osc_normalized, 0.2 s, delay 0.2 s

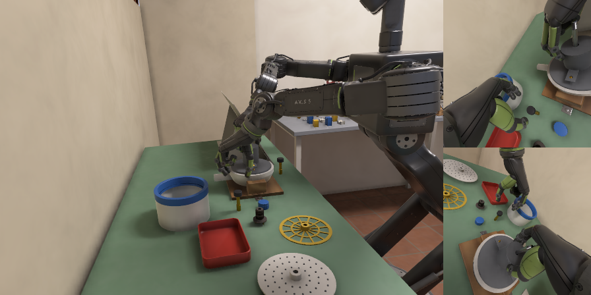R 484 69 141, 1 -1 -100, 73 69 0, 48, tips 15 16 124, 24 79 125, 7 80 126, -10 42 56, -22 42 51. L 532 244 126, 1 -1 -100, -90 43 -1, 50, tips 15 -14 125, 24 -79 126, 6 -79 125, -10 -40 66, -21 -39 60. Base. Camera 519 1033 457, 6 -95 -31, -100 -4 -7

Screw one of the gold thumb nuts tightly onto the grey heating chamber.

[0.000, 0.000, -0.022, 0.000, 0.000, 0.000, 0.30, 0.000, 0.000, 0.000, 0.000, 0.000, 0.000, 0.000, 0.000, 0.000, 0.000, 0.000, 0.000, 0.000, 0.000, 0.000, 0.001, -0.003, -0.121, 0.000, 0.000, 0.000, 0.20, 0.000, -0.003, 0.001, 0.001, 0.009, 0.003, 0.000, 0.009, 0.002, 0.000, 0.000, 0.000, 0.004, 0.006, 0.004, 0.000, 0.000, 0.000]
